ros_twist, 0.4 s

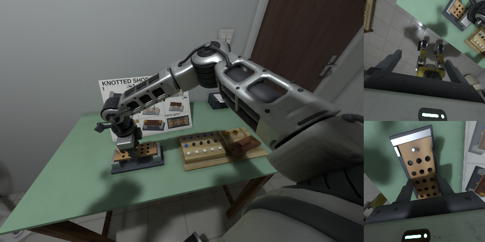R 477 -43 68, 8 -7 -99, 94 -34 10, 58. L 304 156 407, 0 0 -100, 0 -100 0, 110. Base. Head -31 39. Camera 113 -44 472, 67 -40 -63, -52 -86 0

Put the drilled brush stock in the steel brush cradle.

right_twist: {linear: {x: -0.011, y: -0.002, z: -0.010}, angular: {x: 0.09, y: 0.09, z: 0.01}}
right_gripper: {position: 0.047}
left_twist: {linear: {x: 0.000, y: 0.000, z: 0.000}, angular: {x: 0.00, y: 0.00, z: 0.00}}
left_gripper: {position: 0.110}
cmd_vel: {linear: {x: 0.000, y: 0.000}, angular: {z: 0.000}}
head: {pan: 0.00, tilt: 0.00}
